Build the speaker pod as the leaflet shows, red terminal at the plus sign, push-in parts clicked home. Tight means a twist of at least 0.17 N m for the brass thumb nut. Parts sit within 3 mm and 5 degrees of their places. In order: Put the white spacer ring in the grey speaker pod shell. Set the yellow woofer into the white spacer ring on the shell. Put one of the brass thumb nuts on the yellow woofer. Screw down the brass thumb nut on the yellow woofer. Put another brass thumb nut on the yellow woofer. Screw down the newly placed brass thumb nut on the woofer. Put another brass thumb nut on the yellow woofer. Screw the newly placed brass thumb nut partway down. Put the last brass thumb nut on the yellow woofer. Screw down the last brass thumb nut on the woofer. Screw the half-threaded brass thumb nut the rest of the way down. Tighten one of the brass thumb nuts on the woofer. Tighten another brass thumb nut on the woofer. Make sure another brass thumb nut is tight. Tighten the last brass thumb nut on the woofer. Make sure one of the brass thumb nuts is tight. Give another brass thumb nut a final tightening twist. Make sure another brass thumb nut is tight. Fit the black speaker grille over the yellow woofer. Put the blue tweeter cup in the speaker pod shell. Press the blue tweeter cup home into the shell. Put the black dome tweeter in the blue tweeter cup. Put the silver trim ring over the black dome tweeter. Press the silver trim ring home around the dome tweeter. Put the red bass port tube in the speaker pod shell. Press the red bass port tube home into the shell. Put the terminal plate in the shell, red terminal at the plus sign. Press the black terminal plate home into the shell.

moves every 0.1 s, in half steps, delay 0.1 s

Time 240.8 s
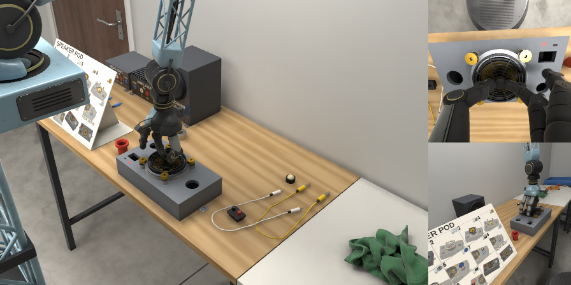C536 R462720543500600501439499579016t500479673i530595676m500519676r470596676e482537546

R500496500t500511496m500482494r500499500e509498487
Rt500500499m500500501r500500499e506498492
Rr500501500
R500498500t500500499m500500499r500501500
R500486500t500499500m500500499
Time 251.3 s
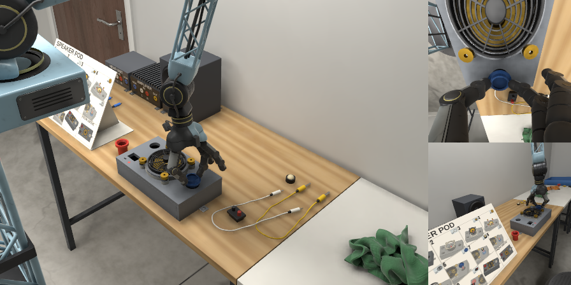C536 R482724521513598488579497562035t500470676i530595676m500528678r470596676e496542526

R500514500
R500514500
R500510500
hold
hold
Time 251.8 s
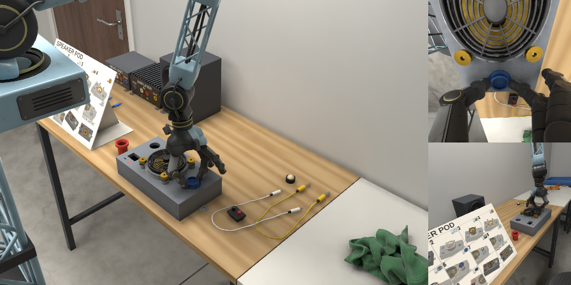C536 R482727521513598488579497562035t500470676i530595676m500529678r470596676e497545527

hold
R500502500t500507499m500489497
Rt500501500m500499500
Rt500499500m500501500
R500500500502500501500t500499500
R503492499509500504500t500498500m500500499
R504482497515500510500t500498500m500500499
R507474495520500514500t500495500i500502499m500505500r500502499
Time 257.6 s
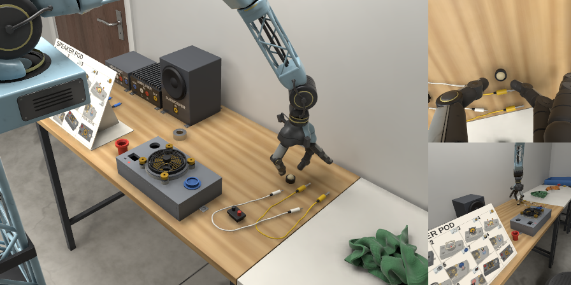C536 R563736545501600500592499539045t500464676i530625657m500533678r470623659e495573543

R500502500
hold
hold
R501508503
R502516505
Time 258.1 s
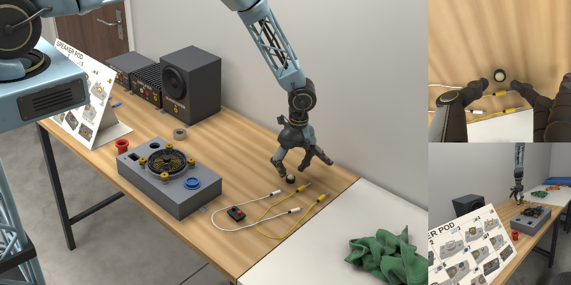C536 R564736545502600501592498539045t500464676i530625657m500533678r470623659e495573542

R500526504
R501528503
R500528500
R500522500t500502500m500498500r500502498
R500514500t500505500m500495500
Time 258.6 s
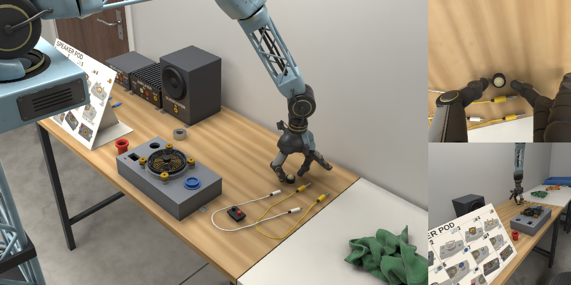C536 R564743546502600501592498539045t500465676i530625657m500533678r470623659e495579542

Rt500508500m500492500
Rt500511500m500490500
Rt500503499i500499501m500496499r500502498
Rt500506498i500496503m500491497r500499500
Rt500508497i500492506m500486495r500496504
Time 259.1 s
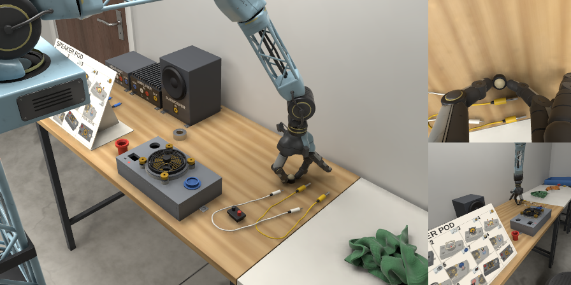C536 R564744546502600501592498539029t500472675i530623658m500525677r470620661e496580542

Rt500509498i500492506r500493505
Rt500509498i500492506r500493505
Ri500492506r500492506
Ri500492505r500492505
Ri500492505r500493505
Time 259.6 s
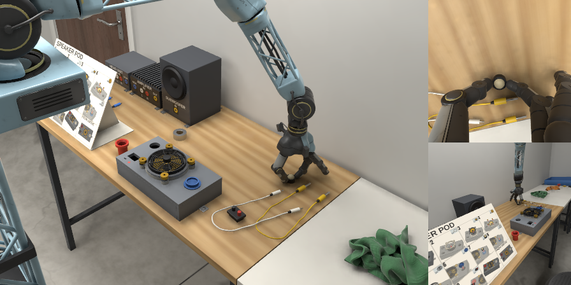C536 R564744546502600501592498539026t500473675i530611667m500523677r470609669e496580542

R500492500i500492505r500497502
R497478501i500492505r500497502
R482458496i500492505r500501499e490454511
R457440487500502500500i500492504e487422509
R432434479e485404504
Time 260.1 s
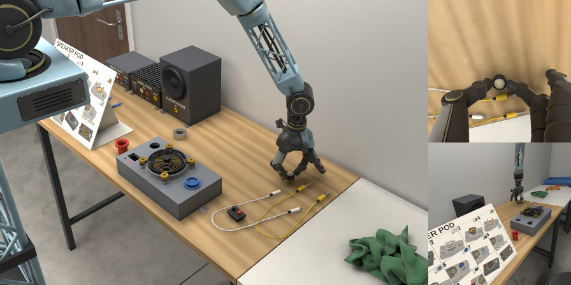C536 R560737545502600501592498538026t500473675i530599674m500523677r470603674e494571543

R415436473
R405446470499502502500i500497501
R401454470499504502500
R397460469
R395464468501504503500
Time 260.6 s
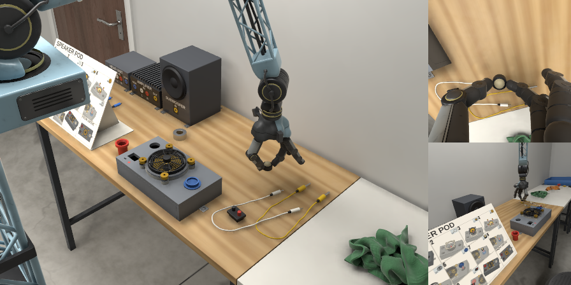C536 R537723538503600501593497536026t500473675i530594676m500523677r470603674e491547539

R396466466
R396470466501504503500
R394474467
R394478467499504502500
R394484467
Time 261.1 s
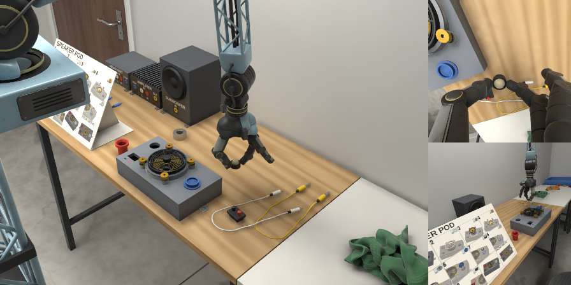C536 R511716529502600501594497533026t500473675i530594676m500523677r470603674e493532523

R394488465499504502500
R394498467
R400510468502504501500e542526403
R419522475e543542419
R450530484e534548445
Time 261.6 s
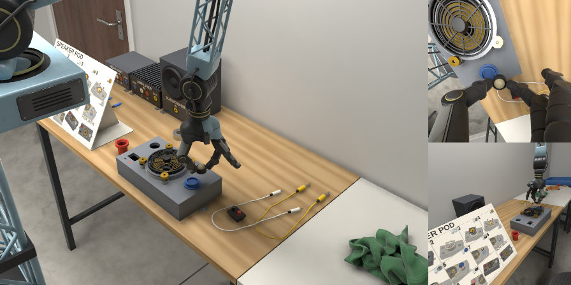C536 R486717521503600501595497531026t500473676i530594676m500523677r470603674e501534502

R479526494e520534479
Re509518491
hold
hold
R500500500
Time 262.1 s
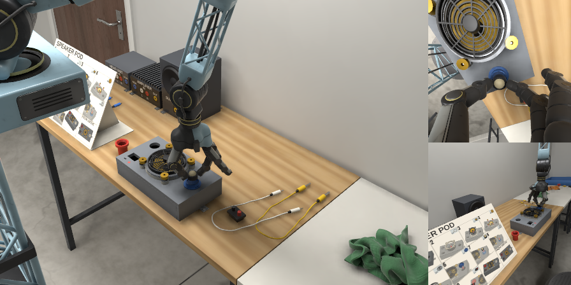C536 R483720520502600501595498531026t500473676i530594676m500523677r470603674e504539499

hold
R498506499499500502500
R498512499500500504500
R498516499
R502514501
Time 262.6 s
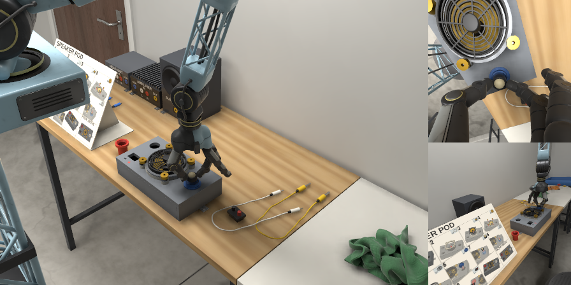C536 R483722520500600501595500531026t500473675i530594676m500523677r470603674e504541500

R500512500
R500510500
hold
hold
hold
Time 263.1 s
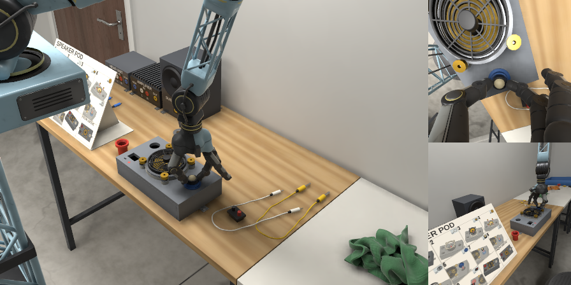C536 R483724520500600501595500531026t500473676i530594676m500523677r470603674e505543500

R500500500t500507498m500491498r500504498
R500502500t500502499m500497499r500501499
Rt500499500m500500499r500499500
Rm500500499r500499501
Rt500499500m500501500
Rt500499500
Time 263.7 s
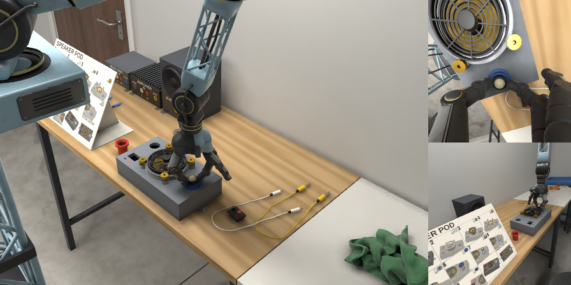C536 R483725520500600501595500531030t500472676i530594676m500525677r470603673e505543500

Rt500496500i500504498m500503500r500502499
Rt500493500i500513494m500507500r500508495
Ri500517491r500514490
Ri500516490m500505501r500511492
Ri500516489r500506495
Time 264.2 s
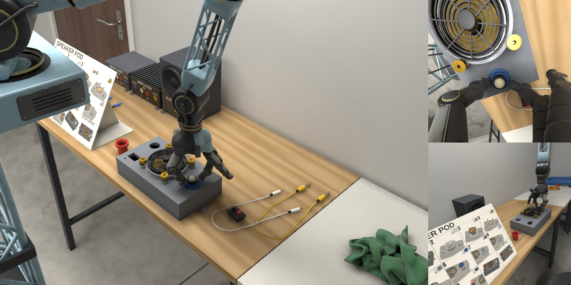C536 R483725520500600501595500531042t500466676i530608670m500531677r470612668e505543500

R500492500t500499500i500514490r500510492
R500476500i500510492m500501500
R497458505501492498500t500496500m500504500r500510491
R496448516501480498500t500493500i500503497m500507500r500505496
R494450535502456496500t500490500m500509500r500505496
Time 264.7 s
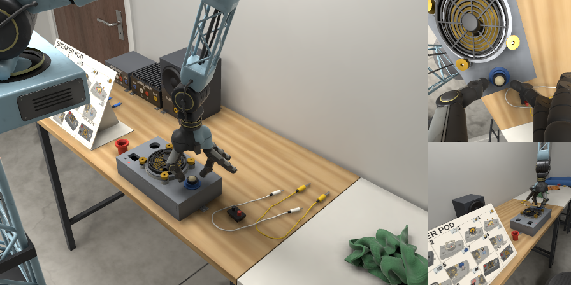C536 R483719521501600502594499534048t500463676i530621660m500535678r470621661e502536502

R490464555503432495500e462456568
R485480571504416493500t500495500i500504496r500503497
R485490575504410493500
R487496580503408490500i500504496
R487502585503408490500
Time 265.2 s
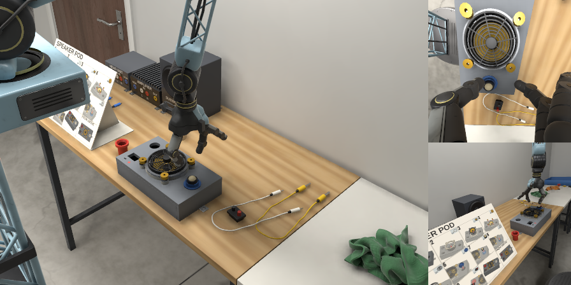C536 R480712536503600506555493583064t500455676i530622660m500542678r470624657e492529522

R484506586502410487500
R483510588502412487500
R484512595502412487500
R482516603500412487500e438516597
R482520607500418487500
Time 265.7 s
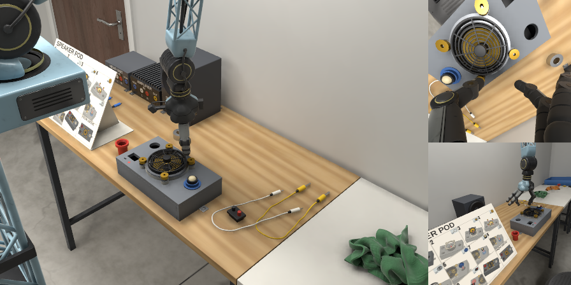C536 R476714559506599511479491597064t500455676i530622660m500542678r470624657e478531546

R479526608500426487500
R481530609499440488500
R481532609499454488500
R481534609499472493500
R482540607502488496500
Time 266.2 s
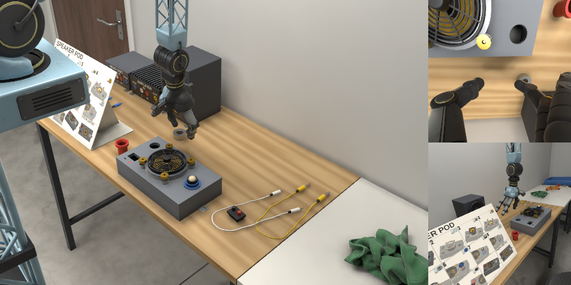C536 R471722587509599514431496572064t500455676i530622660m500542678r470624657e460539568

R485548602
R485556593
R487556574500500500500
R491548545
R498532517
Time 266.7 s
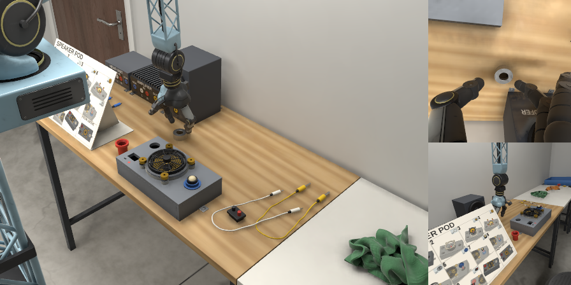C536 R468734610509599514429497570064t500455676i530622660m500542678r470624657e451553580

R501514503
hold
hold
hold
R499512502
